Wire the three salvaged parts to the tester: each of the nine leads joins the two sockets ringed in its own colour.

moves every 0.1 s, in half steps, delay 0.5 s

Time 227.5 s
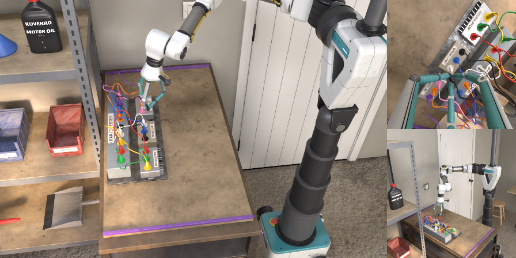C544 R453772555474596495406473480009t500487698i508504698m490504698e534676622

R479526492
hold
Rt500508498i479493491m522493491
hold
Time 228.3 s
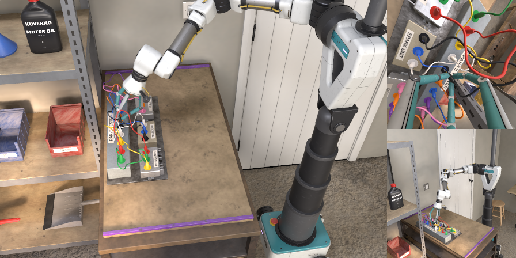C544 R432777547457590493411456488009t500487697i508505698m490505698e529683611

R504512501496500516500
R508526503494500528500i479493491m522493491
R510530502493500525500
R509524499
R504518495t500512496i482489492m519489492
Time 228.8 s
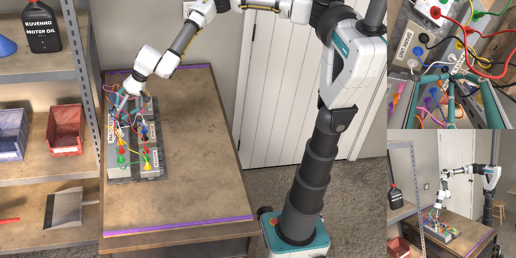C544 R432777547456590493411456487009t500487698i508505698m490505698e529683611

R504518495
hold
hold
R503504497
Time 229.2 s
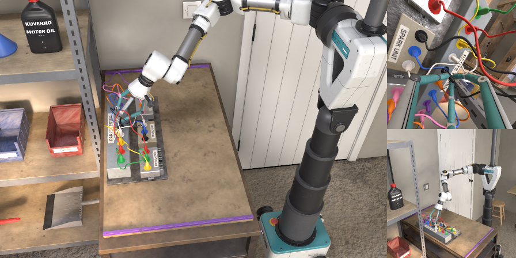C544 R432781548445583491418444489009t500487698i508506698m490505698e532689616

hold
hold
hold
hold
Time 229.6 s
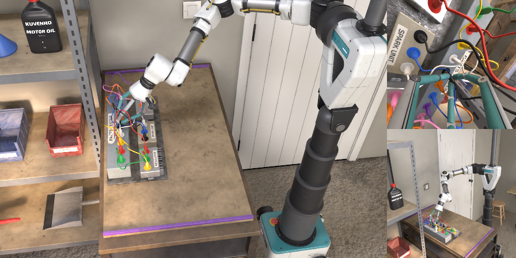C544 R432783548444583490418444490009t500488697i507506698m489505699e532690616

R503496499
R503492499
R503490497503500497500
R505492493506500496500
hold
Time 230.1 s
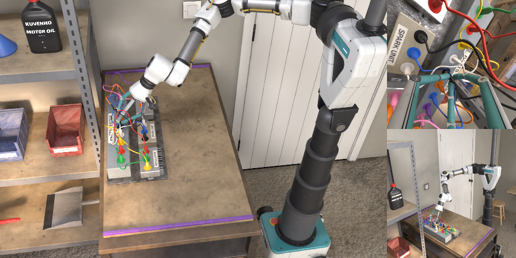C544 R432783548444583490418444490009t500488697i507506698m489505699e532690616

R504500495504500499500
R503504497
R503510497
R503508497
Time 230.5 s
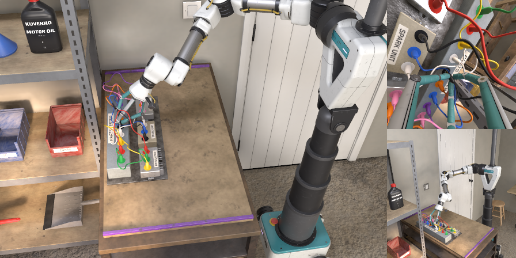C544 R432782548446583491417445489009t500488697i507505698m489505699e532689616

hold
hold
R503496499
R503492499
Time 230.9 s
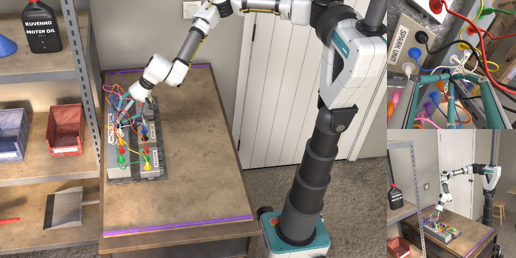C544 R432783547446584493417445488009t500488697i507506698m489505699e531690615

R501490498499500497500
R501488496498498495500
R502492494498498495500
R503496497e497490497
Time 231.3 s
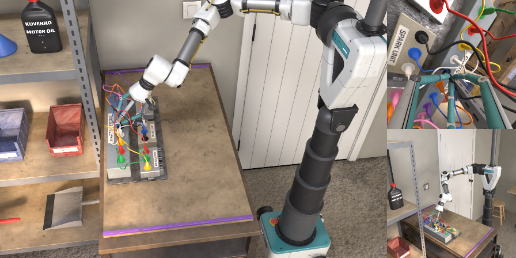C544 R432784547446584493417445488009t500488697i507506698m489505699e531690615

R503504497
R504508499
R504508499
R504508499
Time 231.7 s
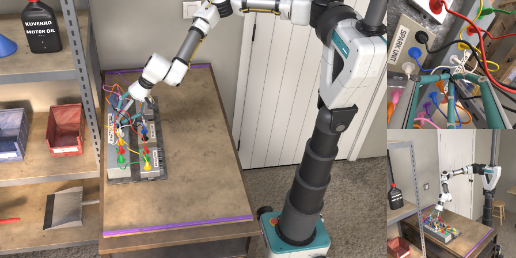C544 R432782547448585492416447488009t500488697i508505698m489505699e531689615

hold
hold
R503498499
R503492499502500501500
